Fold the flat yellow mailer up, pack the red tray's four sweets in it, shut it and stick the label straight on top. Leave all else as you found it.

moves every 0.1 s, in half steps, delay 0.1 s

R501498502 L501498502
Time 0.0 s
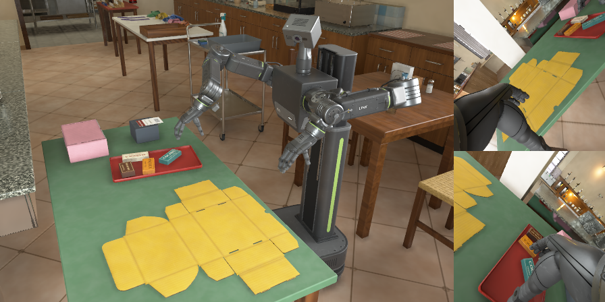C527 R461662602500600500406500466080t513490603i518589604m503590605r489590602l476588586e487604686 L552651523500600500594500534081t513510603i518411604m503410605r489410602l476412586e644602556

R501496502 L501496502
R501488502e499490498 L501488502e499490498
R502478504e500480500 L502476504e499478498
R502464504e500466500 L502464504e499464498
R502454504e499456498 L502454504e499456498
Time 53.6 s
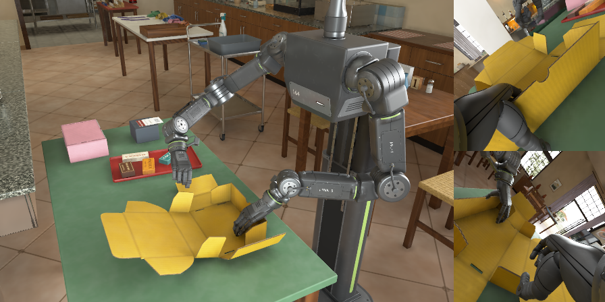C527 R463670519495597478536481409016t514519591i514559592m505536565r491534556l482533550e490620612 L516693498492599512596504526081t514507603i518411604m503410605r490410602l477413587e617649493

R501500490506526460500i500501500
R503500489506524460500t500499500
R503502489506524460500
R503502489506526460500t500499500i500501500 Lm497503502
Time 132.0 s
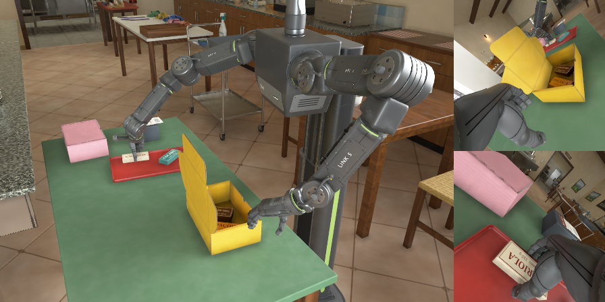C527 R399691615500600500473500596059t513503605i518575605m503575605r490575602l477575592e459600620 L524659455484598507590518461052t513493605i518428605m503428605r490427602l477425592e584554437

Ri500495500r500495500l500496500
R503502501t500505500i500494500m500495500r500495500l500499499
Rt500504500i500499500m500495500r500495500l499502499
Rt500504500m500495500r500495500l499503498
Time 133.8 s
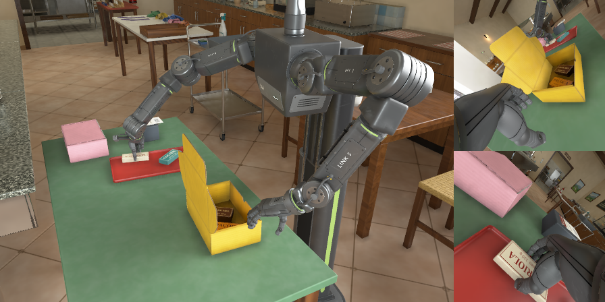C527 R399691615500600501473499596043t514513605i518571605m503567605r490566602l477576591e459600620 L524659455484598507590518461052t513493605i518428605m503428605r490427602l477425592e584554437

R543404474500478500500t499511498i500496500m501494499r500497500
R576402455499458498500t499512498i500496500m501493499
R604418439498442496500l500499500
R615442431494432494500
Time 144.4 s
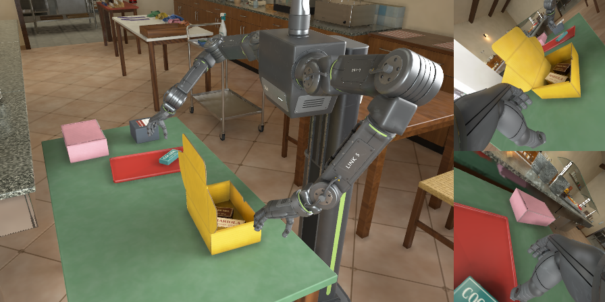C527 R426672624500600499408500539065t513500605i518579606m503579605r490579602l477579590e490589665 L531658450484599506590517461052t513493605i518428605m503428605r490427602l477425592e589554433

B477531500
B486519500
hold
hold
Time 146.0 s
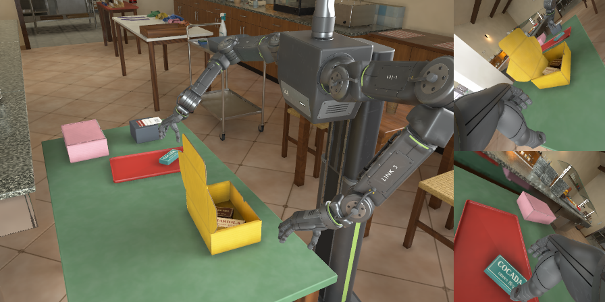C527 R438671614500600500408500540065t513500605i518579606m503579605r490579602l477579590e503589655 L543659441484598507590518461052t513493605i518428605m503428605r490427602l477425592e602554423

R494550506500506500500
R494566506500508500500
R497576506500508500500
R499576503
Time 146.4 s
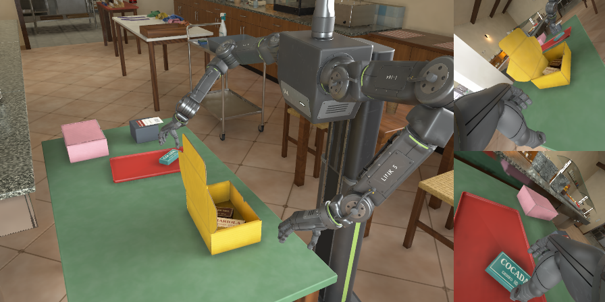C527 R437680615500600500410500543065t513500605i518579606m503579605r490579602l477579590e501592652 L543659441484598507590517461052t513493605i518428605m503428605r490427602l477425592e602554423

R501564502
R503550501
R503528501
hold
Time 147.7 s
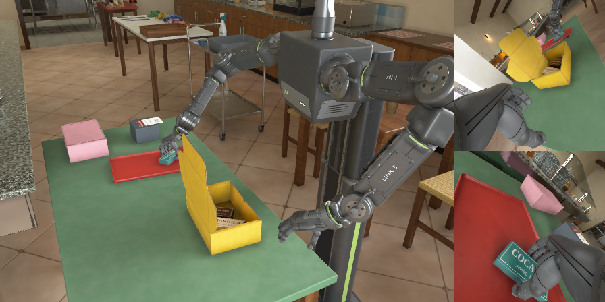C527 R437692616500600500410500544053t513506605i518574606m503570605r490570602l477567592e499600647 L543659441484598507590517461052t513493605i518428605m503428605r490427602l477425592e602554423

Rt500504500i500497500m500495500r500495500l500496500
Rt500504500i500497500m500495500r500495500l500496500
Rt500504500i500496500m500495500r500495500l500495500
Rt500499500m500500499r500499500
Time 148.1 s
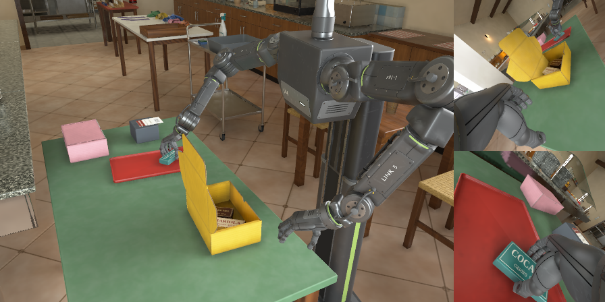C527 R437692616500600500410500544046t513509605i518571606m503565605r490565602l477562592e499600647 L543659441484598507590517461052t513493605i518428605m503428605r490427602l477425592e602554423

Ri500496500m500501500r500501500l500495500
Ri500495500l500495500
Ri500494500l500494500
Ri500494500l501500500
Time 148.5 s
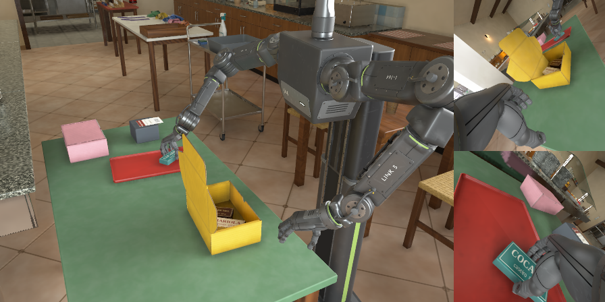C527 R437692616500600500410500544045t513507605i518566606m503565605r490565602l476557592e499600647 L543659441484598507590517461052t513493605i518428605m503428605r490427602l477425592e602554423

Ri500498500m500499500l501504500
Rt499507499i500498499m500498499r500499500l501506499
Rt500512499i500496499m500497499
Rt500515499i500493499m500497499r500498500l500501500
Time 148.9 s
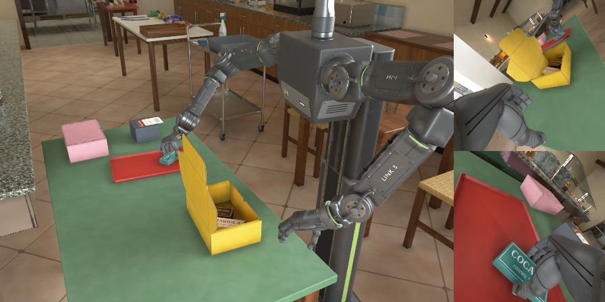C527 R437692616500600500410500544044t513507605i518563606m503565605r490565602l477558592e499600647 L543659441484598507590517461052t513493605i518428605m503428605r490427602l477425592e602554423

Rt501512499
Rt501513499i499490498m500495499r500498500
Ri499489498
hold
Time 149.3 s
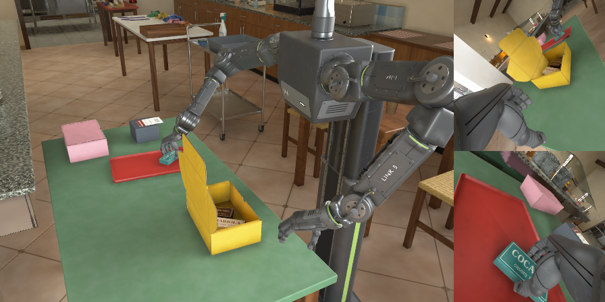C527 R437692616500600500410500544041t513510604i518563606m503563605r490563602l477559592e499600647 L543659441484598507590517461052t513493605i518428605m503428605r490427602l477425592e602554423

Rr500498499l500499500
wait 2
R503474501
R504446498500498500500
R516414482500490500500e515452533
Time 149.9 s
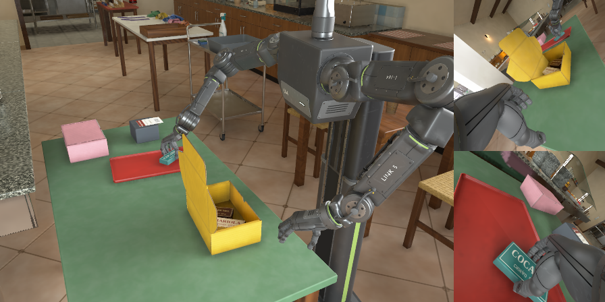C527 R437691616500600500410500544041t513509605i517563606m503563605r489562602l477559592e499599648 L543659441484598507590517461052t513493605i518428605m503428605r490427602l477425592e602554423

R531396461500478500500e519446535
R551402434500462500500
R567422414500446500500
R575446403500436500500
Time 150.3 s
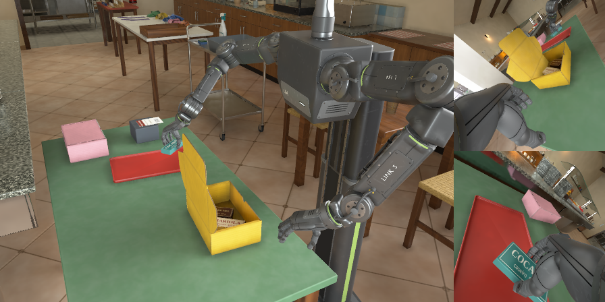C527 R441675610500600500406499534041t513509605i517563606m503563605r489562602l477559592e502591653 L543659441484598507590517461052t513493605i518428605m503428605r490427602l477425592e602554423

R578464401499432498500
R575478403499430498500
R574488405499430498500
R574492405500430500500
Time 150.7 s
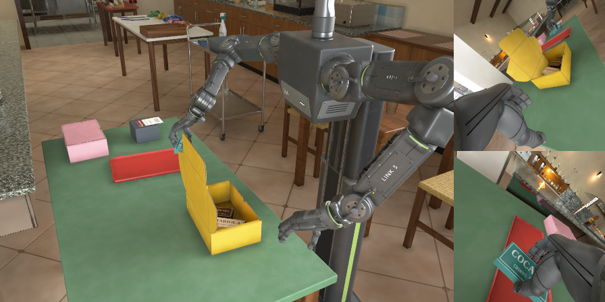C527 R454668593500600501400500496041t513509605i517563606m503563605r489562602l477559592e505589656 L543659441484598507590517461052t513493605i518428605m503428605r490427602l477425592e602554423

R573492404500428500500e483506486
R573494399499428498500e472506479
R570494394497430499500i500491499r500500501
R566498382497432499500
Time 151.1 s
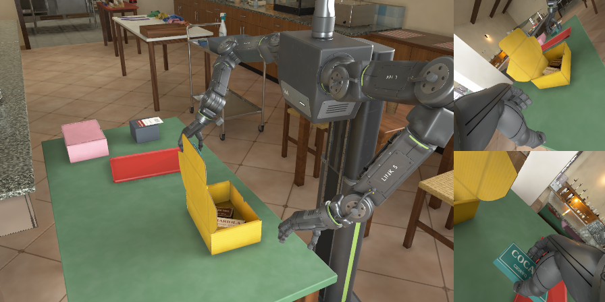C527 R466666577500600501410500455041t513509605i517563606m503563605r489562602l477559592e502590654 L543659441484598507590517461052t513493605i518428605m503428605r490427602l477425592e602554423

R563500373500436500500
R558502364500440500500i500491498r500498500e429532411
R556502363500442500500e427526399
R551502363499444498500e430520392
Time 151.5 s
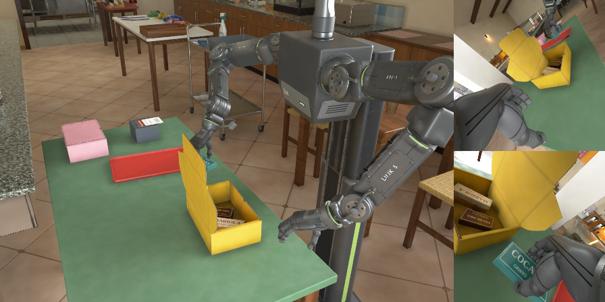C527 R477666555499600501434500425041t513509605i518563606m503563605r489563603l477559592e493595643 L543659441484598507590517461052t513493605i518428605m503428605r490427602l477425592e602554423

R551502363499444498500e435516380
R551502363497446499500e442510372
R550502366498448501500
R543502386498456501500
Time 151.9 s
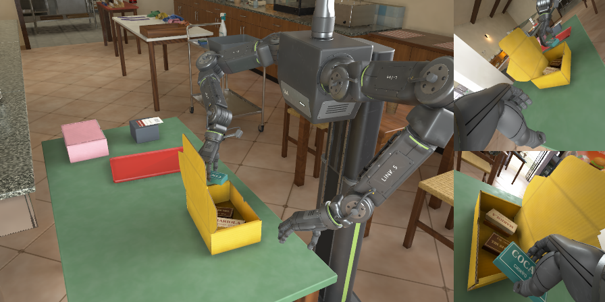C527 R486667531500600501463501407041t513509605i518563606m503563605r489562603l477559592e481598623 L543659441484598507590517461052t513493605i518428605m503428605r490427602l477425592e602554423

R533500414500464500500
R521500450
R509498479498490501500
hold
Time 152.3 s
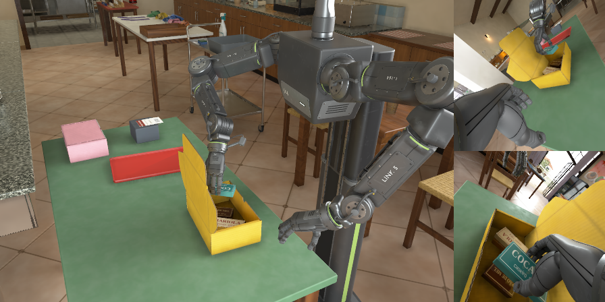C527 R492668514500600501485501401041t513509605i518563606m503563605r489562603l477559592e476598605 L543659441484598507590518461052t513493605i518428605m503428605r490427602l477425592e602554423

hold
hold
hold
R501518502
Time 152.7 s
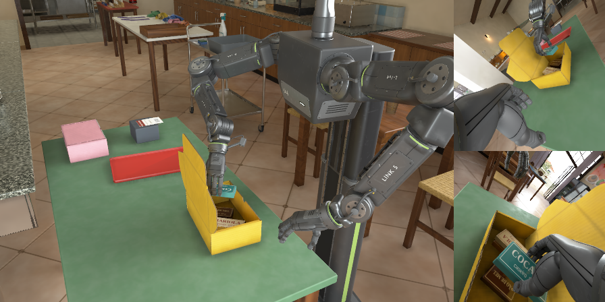C527 R492668513499600500486500401041t513509605i518563606m503563605r489562603l477559592e476598605 L543659441484598507590518461052t513493605i518428605m503428605r490427602l477425592e602554423

R501540502
R502570504
R502588504
R502580504e517544486
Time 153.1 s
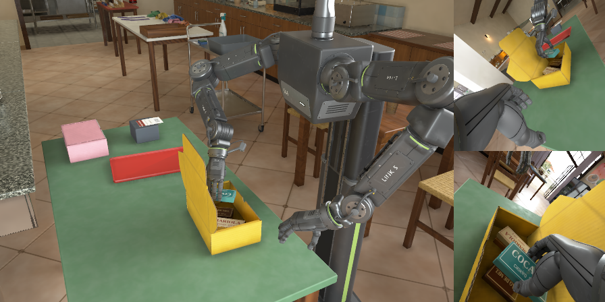C527 R492674513500600500486500401041t513509605i518563606m503563605r489562603l477559592e478602604 L543659441484598507590518461052t513493605i518428605m503428605r490427602l477425592e602554423

R502556504t501510499i500493499m500498500
R502530504t500504500i500498500m500499500r500499500
R501512502t500499500i500501500m500501500r500501500l500501500
Rt500499500i500501500m500501500r500502500l500502500
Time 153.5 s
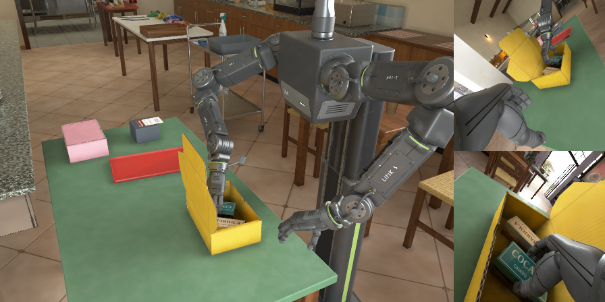C527 R492685513500600500486500401042t513508605i518563606m503563605r489562603l477559592e480608602 L543659441484598507590518461052t513493605i518428605m503428605r490427602l477425592e602554423

Rt500498500i500502500m500502500r500503500l500503500
Rt500498500i500502500m500503500r500503500l500503500
Rt500495500i500507500m500507500r500507500l500507500
Rt500496500i500508500m500508500r500509500l500513500
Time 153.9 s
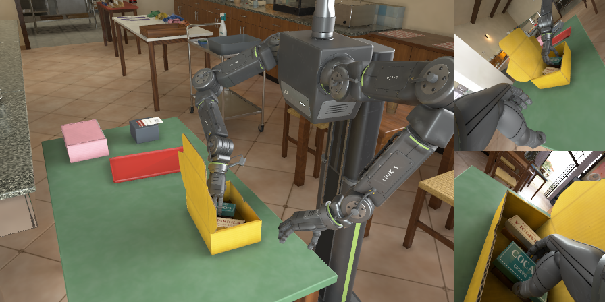C527 R492686513499600500486500401046t513506605i518565606m503565605r489565603l477561592e480608602 L543659441484598507590518461052t513493605i518428605m503428605r490427602l477425592e602554423

Rt500499500l500513500
Rt500502500r500504499
hold
hold
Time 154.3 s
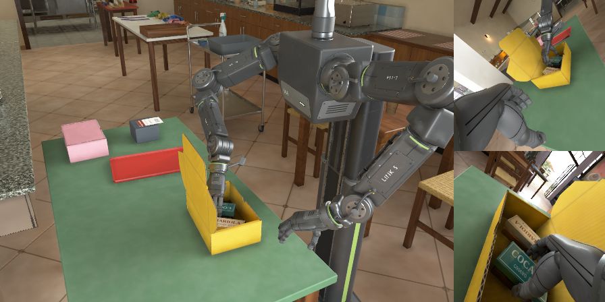C527 R492686513499600500486500401056t513504605i518573606m503573605r489573602l477574592e480608602 L543659441484598507590518461052t513493605i518428605m503428605r490427602l477425592e602554423

hold
R500498504
hold
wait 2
R501482502
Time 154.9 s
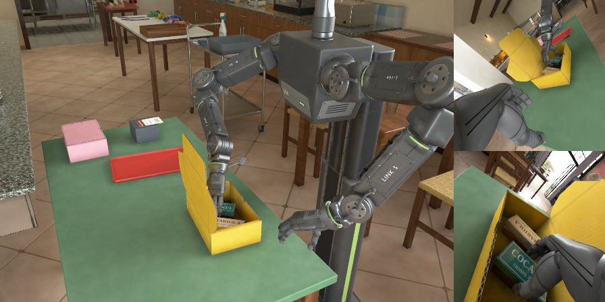C527 R492686514499600500486500401055t513505605i518573606m503573605r489574602l477574592e480608602 L543659441484598507590518461052t513493605i518428605m503428605r490427602l477425592e602554423

R501462502
R501430502
R507406508497500499500t499499500i500502500m501502500r500502500l500503499
R528402530485508501500
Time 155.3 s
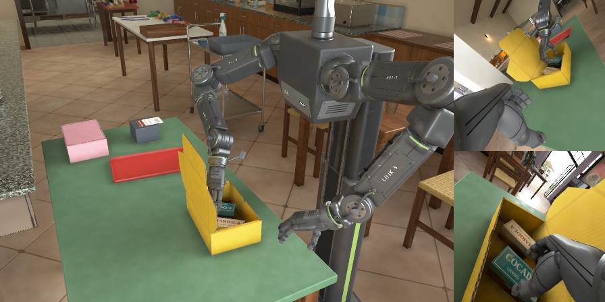C527 R492678513499600500486500401055t513505605i518573606m503573605r489574602l477574592e479605603 L543659441484598507590518461052t513493605i518428605m503428605r490427602l477425592e602554423

R551410557473518505500t499497500i500503500m500503500r500503500l499504499e527508601
R558430566469522505500t500498500
R553450560471520505500m500502500
R535474540480514504500
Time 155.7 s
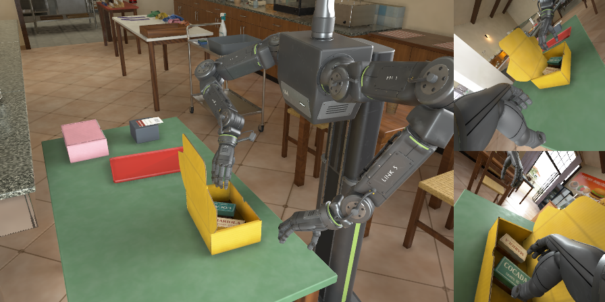C527 R499663521496599486477486404060t512503605i518576606m503576605r489577602l477577591e482604618 L543659441484598507590518461052t513493605i518428605m503428605r490427602l477425592e602554423

R518490520
hold
hold
hold
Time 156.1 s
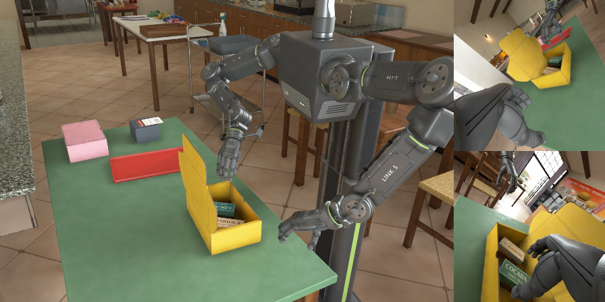C527 R502661525494598480473479406061t513502605i518576606m503576605r489577602l476578591e487608626 L543659441484598507590518461052t513493605i518428605m503428605r490427602l477425592e602554423

hold
hold
hold
L502498504
R501500502
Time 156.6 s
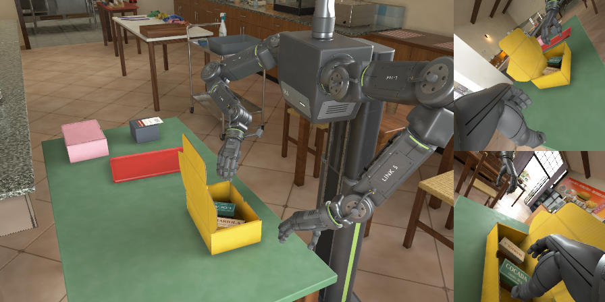C527 R502661525494598480473479406061t513502605i518576606m503576605r489577602l476578591e487608626 L543659441484598507590518461052t513493605i518428605m503428605r490427602l477425592e602554423

hold
R502500504
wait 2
B496502505
B486507517
B476511529
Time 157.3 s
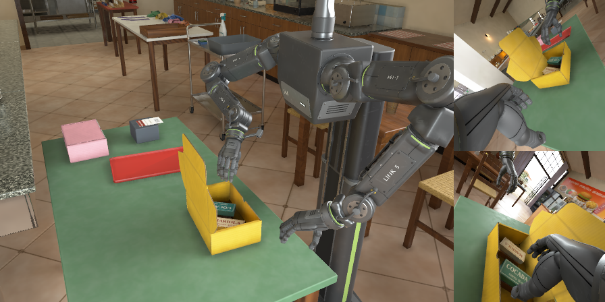C527 R503662524494598480474479406061t513502605i518576606m503576605r489577602l476578591e487608625 L545659441484599507591517462052t513493605i518428605m503428605r490427602l477425592e604554423

B473512532
B481508522
hold
hold
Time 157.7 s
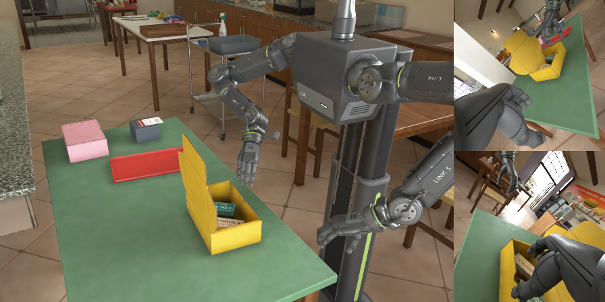C527 R519661516495598480482479404061t513502605i518576606m503576605r489577602l476578591e492608616 L567659437482598506593519469052t513493605i518428605m503428605r490427602l477425592e624553424

hold
L494500501
hold
R513496500
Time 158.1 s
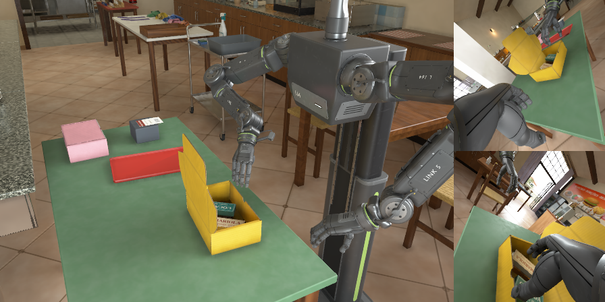C527 R514662517496598479481479404061t513502605i518576606m503576605r489577602l476578591e492608617 L562659437484599505593517469052t513493605i518428605m503428605r490427602l477425592e624554424

hold
hold
hold
hold
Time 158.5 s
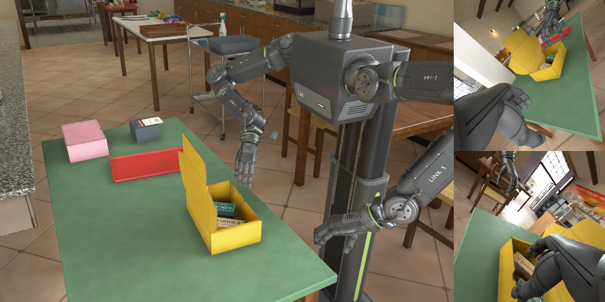C527 R516661517496598479481479404061t513502605i518576606m503576605r489577602l476578591e492608616 L563659437483598505593518469052t513493605i518428605m503428605r490427602l477425592e624554424

hold
hold
R477486503491510509500t500497500i500503500m500503500r500503500l500503499 L471504527489512497500
R449474507484520516500 L440508553477522494500
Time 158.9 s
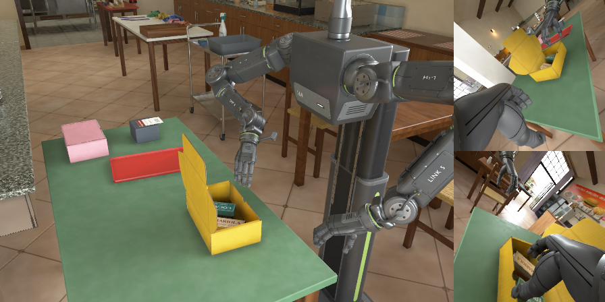C527 R516661517495598479481479404061t513502605i518576606m503577605r489577602l476578591e492608616 L563659437484598505593517468052t513493605i518428605m503428605r490427602l477425592e624553424

R428464509476528522500t500496500i499504500m500504500r500504500l500503499 L415510573470532491500
R418454508470534528500t500496500i499504500m500503500r500504500l500503499 L402506585474540489500
R412444505462540534500t500496500i500504500m500504500r500504500l500503499e531524533 L397504587483546489500
R410432497455544538500t500496500i500504500m500504500r500504500l500504498e532532521 L400504584497548490500
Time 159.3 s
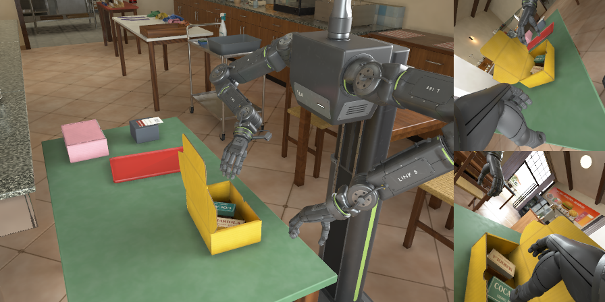C527 R503655518478592468469462413071t513497605i517582606m503581605r489582602l476581589e496610622 L548661449489599493586506449052t513493605i518428605m503428605r490427602l477425592e626567423

R415424489450544538500t500496500i500503500m500504500r500504500e530540504 L404504579512548493500
R432414480449546537500t500497499i500503499m500504500r500504500l500503498e525550480 L409508576524550498500
R450408470451548531500t500497499i500503499m500504500r500504500l500503498e519560451 L413514574531550503500
R463404461457552521500t500497499e522574422 L415526573533550510500
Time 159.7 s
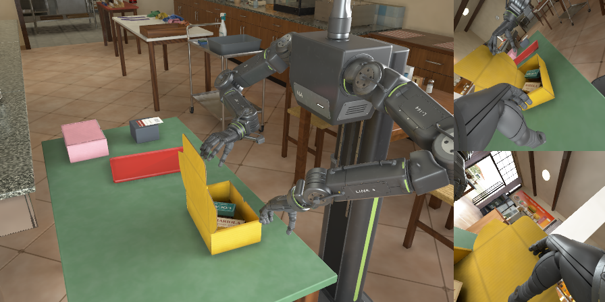C527 R488641515449573454461433437079t512493604i518585606m503586605r489587602l476585587e500616624 L532662462492600502568507427052t513493605i518428605m503428605r490427602l477425592e615588420

R465406455464554508500i500504499m500503500r500502500l500501500e533588398 L421538568530544513500
R448418451475556495500t500498500i500504499r500502500e543590377 L443550551520532512500
R430436451490552481500t500498500l501500500e547578363 L471552530
R422466460507542467500m500501500l500501499e539556370 L491538514504506503500
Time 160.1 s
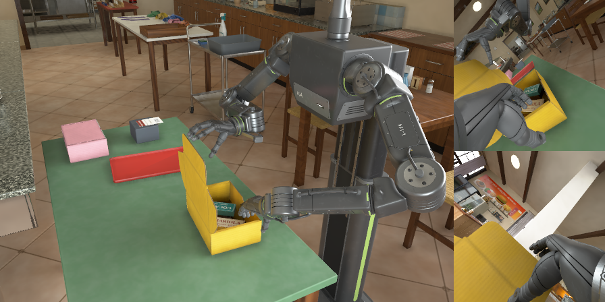C527 R479625507433562460448422466080t512490603i518588605m503589605r489590602l476587586e505629609 L519669473489597521547523415052t513493605i518428605m503428605r490427602l477425592e600607423

R427492471518528458500e537540384
R453504485516514466500e528522421
Rl500499501
R496500502503502494500
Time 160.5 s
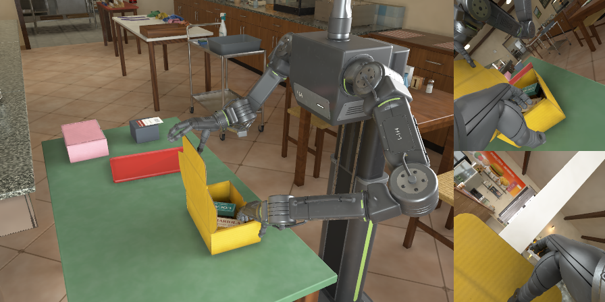C527 R468624502442578476428437471080t512490603i518588605m503590605r489590602l476588585e512637589 L518673474489597522546525415052t513493605i518428605m503428605r490427602l477425592e598611425

Rl500499501
Rl500501500
hold
hold
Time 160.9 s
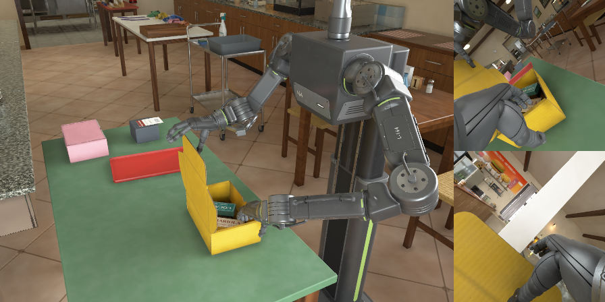C527 R468624502443579477427438470080t512490603i518588605m503590605r489590602l476587586e512638588 L518673474489597522546524415052t513493605i518428605m503428605r490427602l477425592e598610425

hold
R500498500 L500500500
hold
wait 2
R501502502
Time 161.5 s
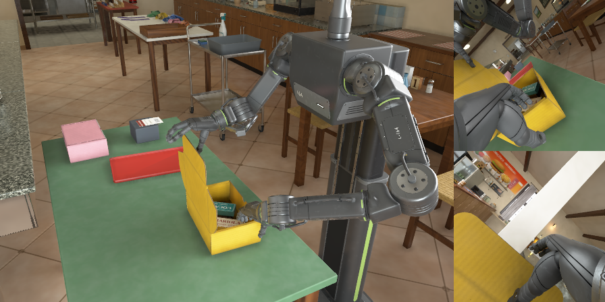C527 R467624502443579477427438470080t512490603i518588605m503590605r489590602l477587586e512637587 L518673474488597522546524415052t513493605i518428605m503428605r490427602l477425592e598611425

R500520500e520514498 L501506502
R497540499e538524500 L500514500
R497550499498500501500e551532502 L500518500
R498548501498500505500e552530504 L503516501
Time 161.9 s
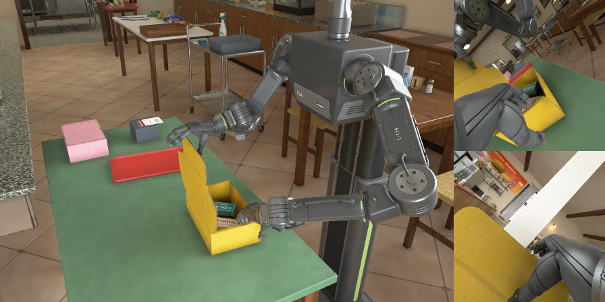C527 R467628501443579477427438470080t512490603i518588605m503590605r489590602l476587586e515639587 L518675473489597522546524415052t513493605i518428605m503428605r490427602l477425592e598611426

R502532504495500512500e543524508
R505514504492500518500
R507502505491500521500
R507498505491500525500 Lm501500501
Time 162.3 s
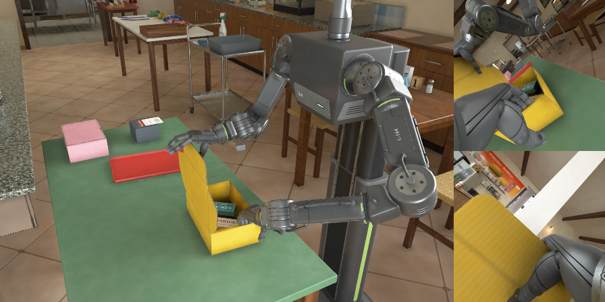C527 R467633501437574474432432472080t512490603i518588605m503590605r489590602l476587586e523644589 L518676473488597522546525415053t513493605i518428605m503428605r490427602l477425592e598612426

R511498508488500532500
R514498509485500535500
R519500510484500538500l500502499 L502504504
R521504509485500535500
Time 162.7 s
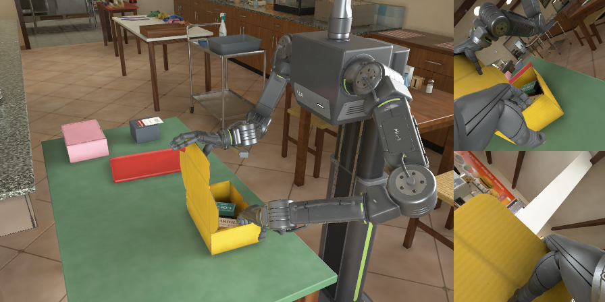C527 R468632502425559470445419478080t512488603i518588605m503590605r489590602l476587586e527645592 L518676473488597522546525415053t513493605i518428605m503427605r490427602l477425592e598612426

R526512511488494529500 Lm501501501
R531524511491488521500t501502501e507498537
R536544512493484513500e506496545
R538566511495482507500t501502501l500497502
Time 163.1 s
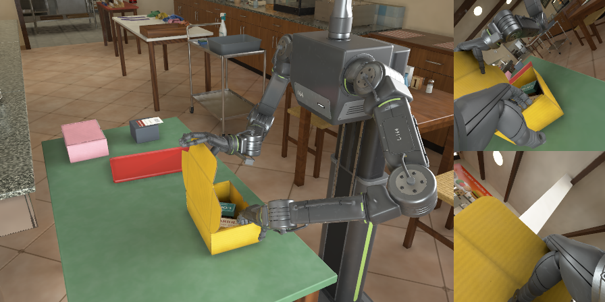C527 R474632503418544463460410481080t512489603i518590604m503590605r489590602l476591583e530646597 L518676473488597522546525415053t513493605i518428605m503427605r490427602l477425592e598612426

R529588507495482503500l500497502
R514586501494484506500t500499500l500496503 Lm501502501
R503570496490486515500t500499500
R494550494486490524500l501497502 Lm499502501
